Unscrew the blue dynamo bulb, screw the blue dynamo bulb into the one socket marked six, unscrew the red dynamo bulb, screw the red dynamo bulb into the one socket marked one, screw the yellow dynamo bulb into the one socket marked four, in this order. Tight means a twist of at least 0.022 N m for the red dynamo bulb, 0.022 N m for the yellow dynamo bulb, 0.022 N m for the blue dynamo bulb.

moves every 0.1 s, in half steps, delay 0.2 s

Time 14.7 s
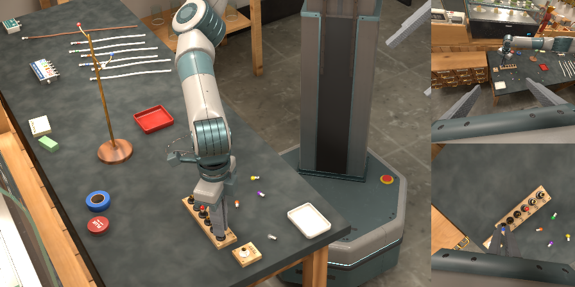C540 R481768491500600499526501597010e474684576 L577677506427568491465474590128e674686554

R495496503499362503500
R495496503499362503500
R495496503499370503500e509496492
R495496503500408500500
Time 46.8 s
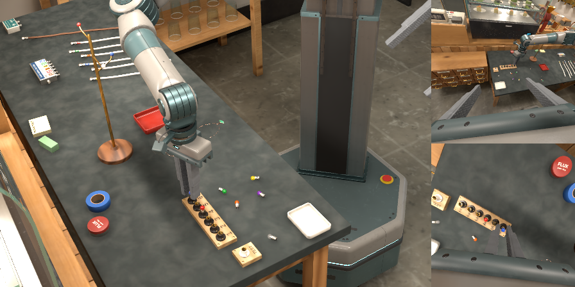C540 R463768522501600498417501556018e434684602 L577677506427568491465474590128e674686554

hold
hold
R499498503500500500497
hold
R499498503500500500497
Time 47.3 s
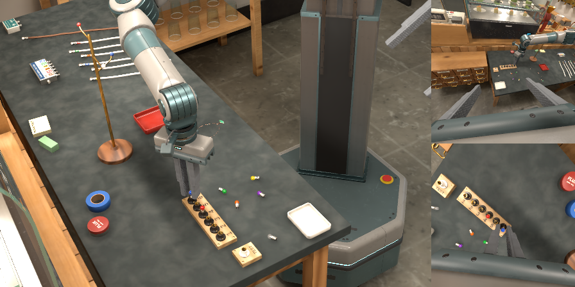C540 R463768521500600499411501545018e434683601 L577677506427568491465474590128e674686554

R501498502500500500497
R501498502500500500497
R499498503500500500497
R499498503
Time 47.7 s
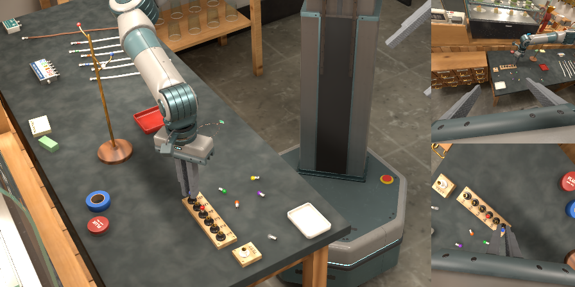C540 R463768521500600499411501545012e434683601 L577677506427568491465474590128e674686554

hold
R499498503500508500500
R499498503499546498500e508516502
R499498503499592498500
R499498503500624500500
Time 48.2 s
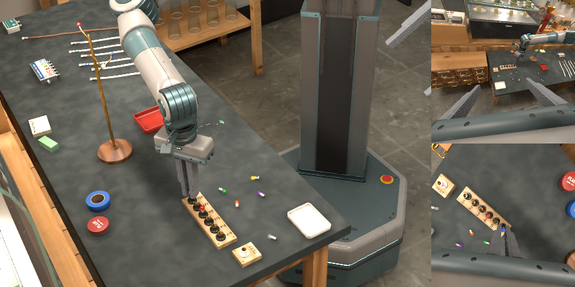C540 R463768521500600499411501546010e434683601 L577677506427568491465474590128e674686554

R501498502500634500500
R501498502500638500500
R501498502499638498500
R501498502499638498500
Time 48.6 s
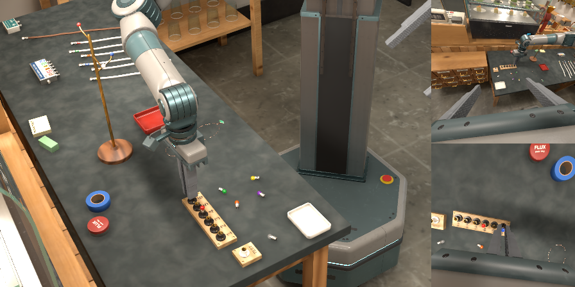C540 R463768522500600499455501589010e435686602 L577677506427568491465474590128e674686554

R501498502499638498500
R500498500499640498500
R502498499499640498500
R502498499499638498500e520532503
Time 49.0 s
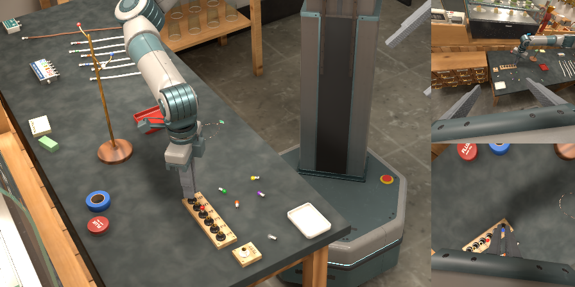C540 R463768522500600500536501593010e437690603 L577677506427568491465474590128e674686554

R501498497499638498500
R501498497499638498500
R499498498497640499500
R499498498498638501500
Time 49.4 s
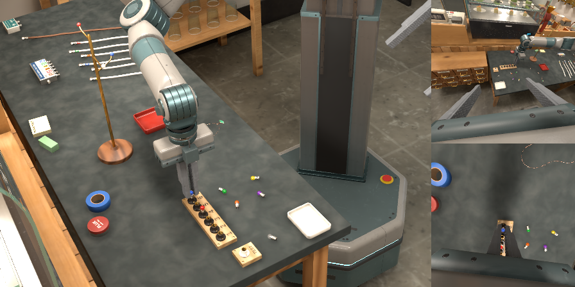C540 R463768522500600500593500536010e439695604 L577677506427568491465474590128e674686554

R499498498498638501500
R498498497500638500500
R498498497499640498500e531534501
R496498497499640498500
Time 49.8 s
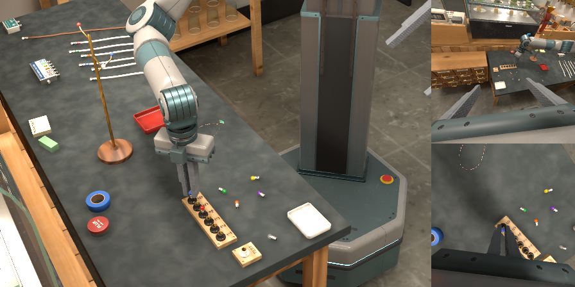C540 R463768522500600500589500455010e442700605 L577677506427568491465474590128e674686554

R497498499498640501500
R497498499498638501500
R496498500500638500500
R496498500500638500500
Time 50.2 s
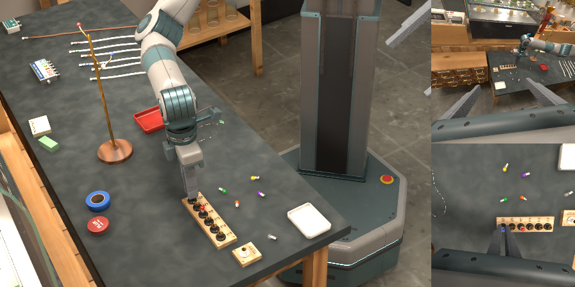C540 R464768522501600500526500403010e447705606 L577677506427568491465474590128e674686554

R496498500500632500500
R497498502500592500500
R497498502500548500500e520512495
hold
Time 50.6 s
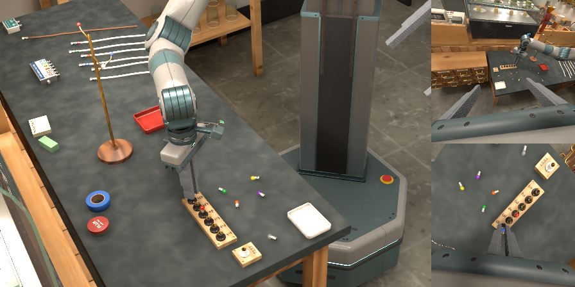C540 R463768522501600499446500416010e452711606 L577677505427568491465474590128e674686554

hold
hold
R497498502499498503508
R497498502499488503500e486484496
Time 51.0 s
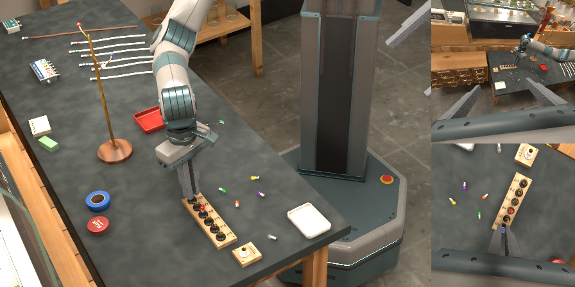C540 R463768522501600499430501429010e454713606 L577677506427568491465474590128e674686554

R497498502498450501500
R499498503500410500500
R501498502500380500500
R499498503500368500500 L499498503
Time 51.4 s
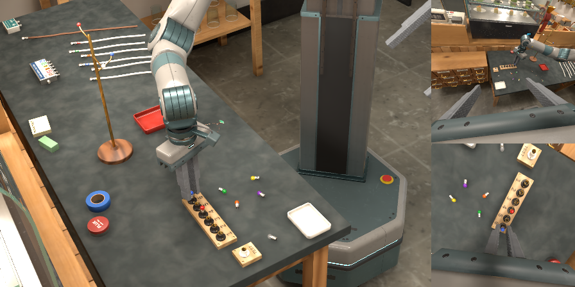C540 R463768522500600499436499423018e452711606 L577677506427568491465474590128e674686554

R499496503498362501500
R499498503500362500500
R499498503500362500500
R499498503500362500500
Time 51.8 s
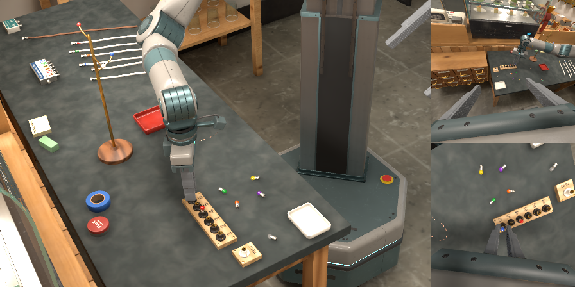C540 R463768522500600500507500400018e446705606 L577677505427568491465474590128e674686554

R499498503499362498500
R499496503499362498500
R499498503498362501500
R501496502498362501500
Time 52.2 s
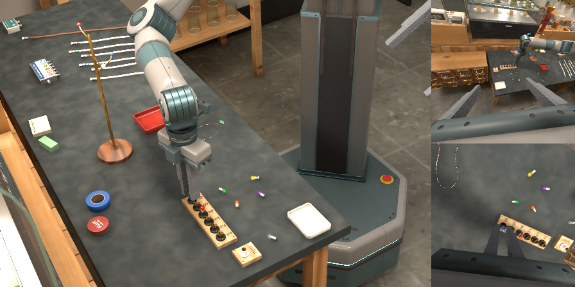C540 R463768522500600500579500438018e442699605 L577677506427568491465474590128e674686554

R501498502500360500500
R498496501500360500500
R499498503500362500500
R499498503500362500500e494482494
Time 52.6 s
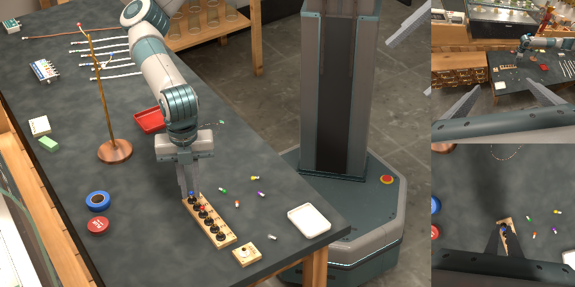C540 R463768522500600499599500517018e439694604 L577677506427568491465474590128e674686554

R499498503500362500500
R499498503500362500500
R501496502498362501500
R502498503500362500500
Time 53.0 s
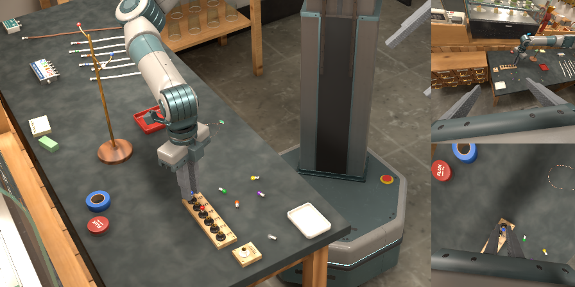C540 R463768522500600499553501585018e437690603 L577677506427568491465474590128e674686554

R501498502500360500500
R499498503500362500500
R498498501498362501500
R499496503498370501500
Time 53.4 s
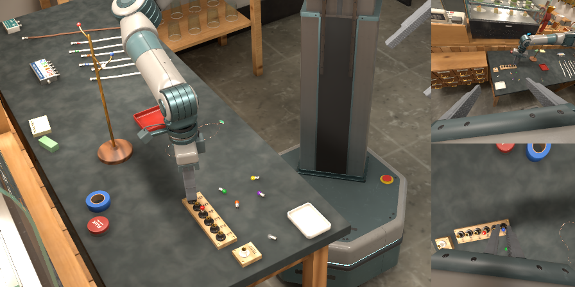C540 R463768522500600499473501596018e435686602 L577677506427568491465474590128e674686554

R499498503500408500500
R499498503500452500500
hold
hold
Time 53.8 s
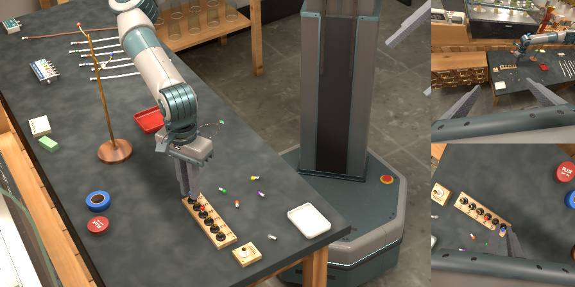C540 R463768522500600499414501551018e434682601 L577677506427568491465474590128e674686554

hold
R499498503500500500497
hold
R501498502500500500497
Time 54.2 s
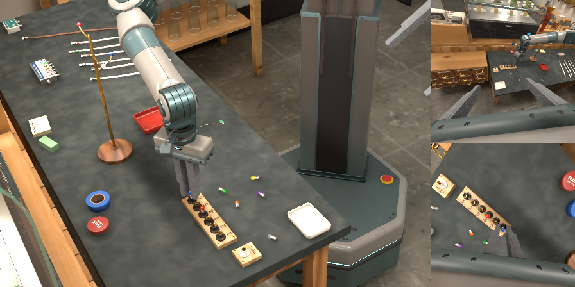C540 R463768522501600499411501545018e434682601 L577677506427568491465474590128e674686554

hold
R501498502500500500497
hold
R499498503500508500497
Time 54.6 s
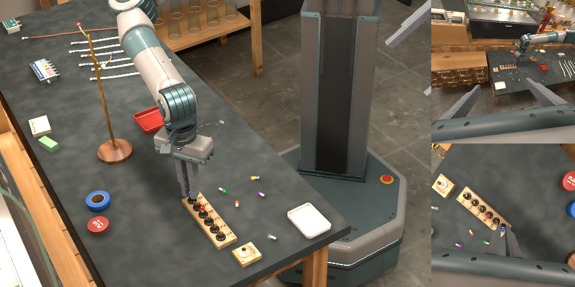C540 R463768521501600499411501545010e434682601 L577677506427568491465474590128e674686554

R499498503500546500500
R499498503500590500500
R499498503500622500500
R499498503499634498500e511526503
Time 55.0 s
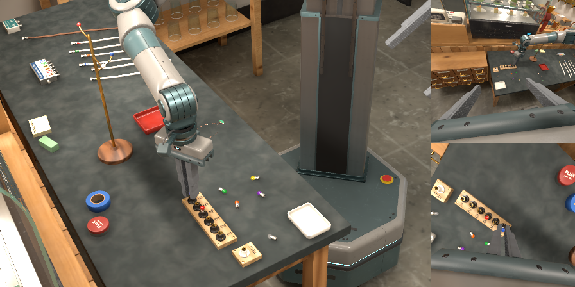C540 R463768522500600499418501558010e434682601 L577677506427568491465474590128e674686554

R501498502499638498500
R501498502499640498500
R501498502501640497500
R500498500501638497500
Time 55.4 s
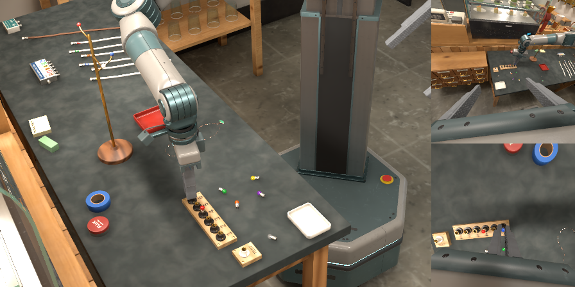C540 R463768522500600499485501599010e435686602 L577677506427568491465474590128e674686554

R500498500499638498500
R500498500500638500500
R500498500500640500500
R499498498499638498500e518530504
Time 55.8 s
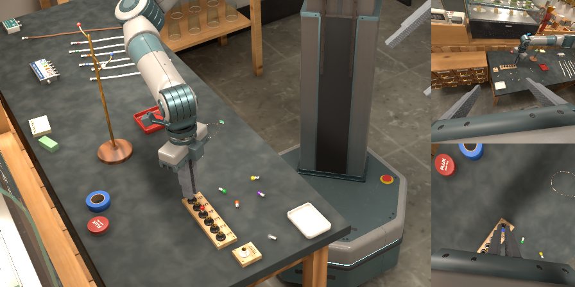C540 R463768522500600500563500578010e437690603 L577677506427568491465474590128e674686554

R499498498497638499500
R499498498498638501500
R499498498498640501500
R499498498500640500500
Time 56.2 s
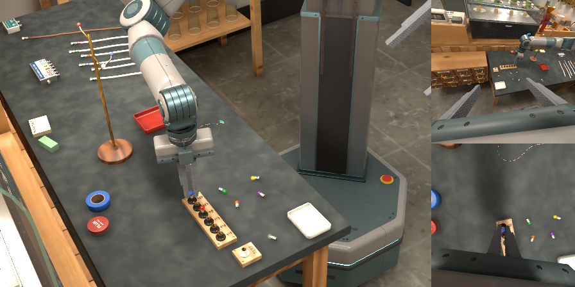C540 R463768522501600500600499505010e439694604 L577677506427568491465474590128e674686554

R498498497497640499500
R496498497498638501500
R496498497498638501500
R496498497500638500500e531534501 L499498503
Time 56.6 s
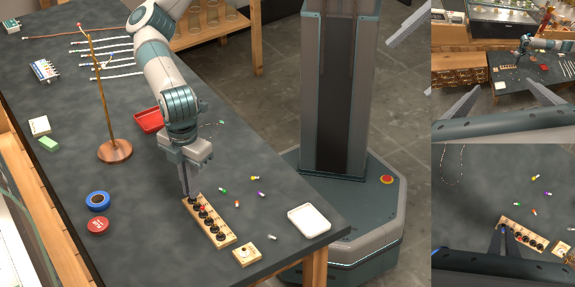C540 R463768522501600500570500429010e442699605 L577677506427568491465474590128e674686554

R496498497499640498500
R497498499498640501500
R496498500498638501500
R496498500500630500500
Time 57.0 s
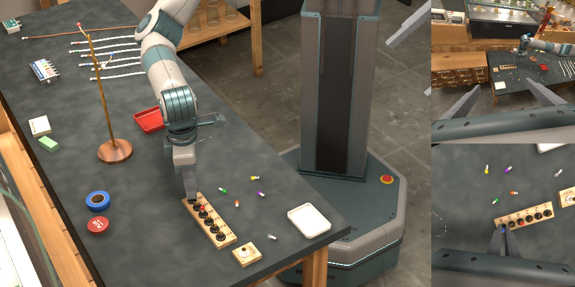C540 R464768522501600500494500400010e446705605 L577677506427568491465474590128e674686554

R496498500500592500500
R497498502500548500500
R497498502498516501500
hold
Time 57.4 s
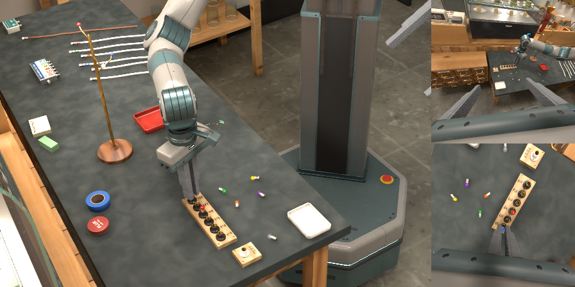C540 R463768522501600500432501426010e451710606 L577677505427568491465474590128e674686554

hold
R497498502500496500509
R497498502500488500500
R499498503498450501500
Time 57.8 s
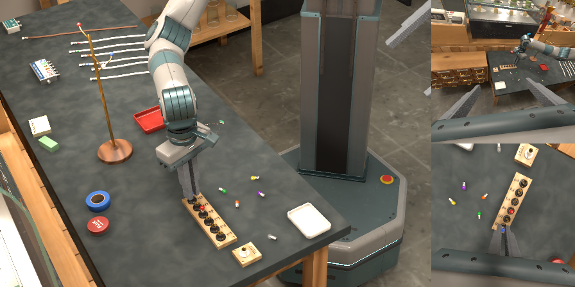C540 R463768522501600499429500429012e451710606 L577677506427568491465474590128e674686554

R499498503498410501500
R499498503498380501500
R499496503498368501500
R499498503500364500500
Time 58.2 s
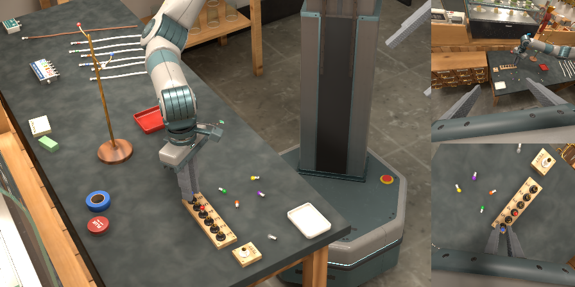C540 R463768522501600499457499410019e449708606 L577677506427568491465474590128e674686554

R501496502500362500500e483470491
R499498503500362500500
R501498502498360501500
R499498503498360501500
